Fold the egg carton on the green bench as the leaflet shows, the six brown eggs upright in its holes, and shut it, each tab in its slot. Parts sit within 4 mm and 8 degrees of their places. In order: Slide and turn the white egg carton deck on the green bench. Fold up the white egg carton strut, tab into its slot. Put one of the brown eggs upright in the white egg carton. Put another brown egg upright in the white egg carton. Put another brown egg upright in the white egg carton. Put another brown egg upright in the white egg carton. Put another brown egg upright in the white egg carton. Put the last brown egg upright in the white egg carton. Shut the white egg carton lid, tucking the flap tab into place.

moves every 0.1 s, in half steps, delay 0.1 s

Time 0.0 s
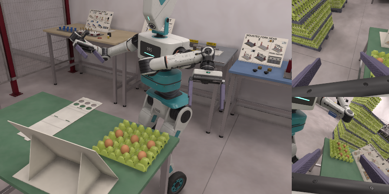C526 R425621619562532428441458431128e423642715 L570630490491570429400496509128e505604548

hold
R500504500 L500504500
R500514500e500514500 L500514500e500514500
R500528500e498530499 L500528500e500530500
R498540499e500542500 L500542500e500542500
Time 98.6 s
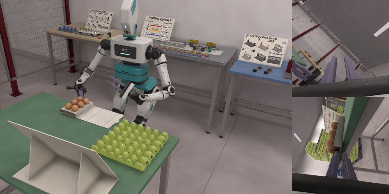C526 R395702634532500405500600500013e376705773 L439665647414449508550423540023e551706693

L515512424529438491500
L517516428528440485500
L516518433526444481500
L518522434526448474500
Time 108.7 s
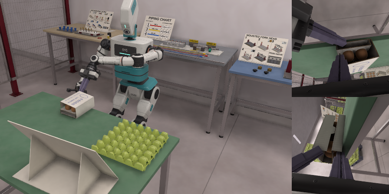C526 R398701623531501405500600501002e377704763 L393687626468571437589500455002e489635659

L500518500
L500518500
L500518500
L501514498
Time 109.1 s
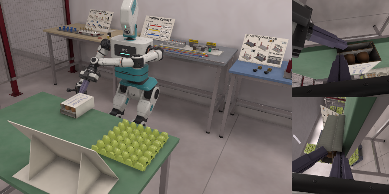C526 R398702623531501405500600501002e377704763 L393690626468570437589500455002e489636659

hold
hold
L501506498500500500511
R500498500500498500511 L501502498
R500498500500500500500 L501500498
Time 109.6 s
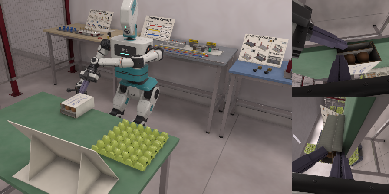C526 R398702623531501405500600501002e377704763 L393690626468570436589500455002e489637659

R498498499
hold
L500498503
L507496515
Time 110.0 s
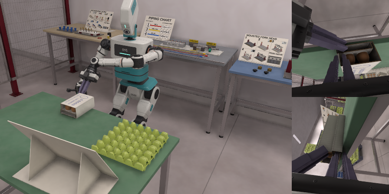C526 R398702623531501405500600501013e377704763 L393690626468570437589500455013e489637659

R499500502 L516492526
R495500514 L532480538500500500503
R491502530 L549470542500500500530
R485500548 L565458544
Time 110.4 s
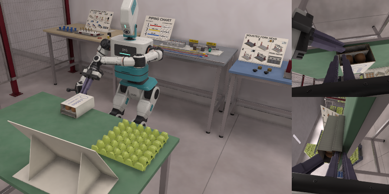C526 R397702625531501405500600501013e377704764 L398687632468570436589500455013e492635657

R479498564500500500530 L574452541501500498537
R476498579 L569456535
R475498583500500500540 L553468526
R479500571500500500540 L528482513
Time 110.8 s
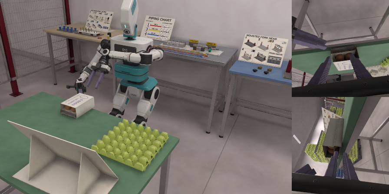C526 R392702640531501405500600501027e373703777 L413678641467570437589500454060e503628654

R483500552500498500522 L509494504
R490498527
L500500500500498500500
L500500500
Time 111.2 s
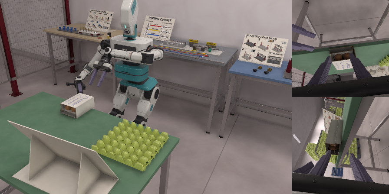C526 R389701650531502405500600502060e372702789 L415676642468570437589500455060e505627653

L498500499500500500500
R500500500
hold
hold
R500502500
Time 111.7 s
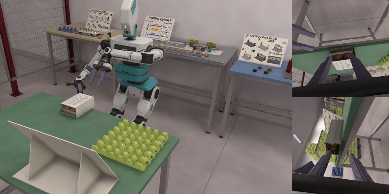C526 R389701650531501405500600502060e372703789 L415676642468570437589500455060e505627653

hold
R500502500
hold
hold
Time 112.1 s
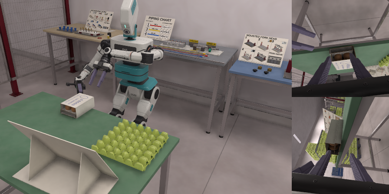C526 R389702650531501405500600501060e373703789 L415676642468570437589500455060e505627653

hold
hold
hold
hold
